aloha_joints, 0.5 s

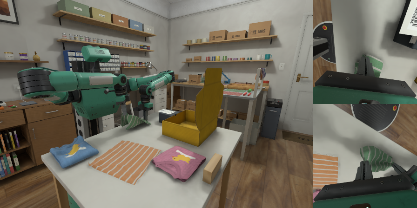R joints 108 30 -91 125 -74 79 -123, 406 -34 124, 1 15 -99, -61 79 11, 2. L joints 107 45 -107 134 96 -78 -7, 399 159 34, -1 -1 -100, 100 -5 -1, 2. Torso joints 472. Base. Camera 1094 -589 401, -60 76 -25, 78 62 0
[1.875, 0.792, -1.866, 2.337, 1.678, -1.360, -0.123, 0.02, 1.887, 0.532, -1.596, 2.183, -1.293, 1.380, -2.149, 0.02, 0.472, 0.000, 0.000, 0.000]

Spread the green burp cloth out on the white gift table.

[1.876, 0.802, -1.871, 2.370, 1.666, -1.363, -0.044, 0.00, 1.837, 0.498, -1.649, 2.121, -1.352, 1.409, -2.244, 0.05, 0.472, 0.000, 0.000, 0.000]
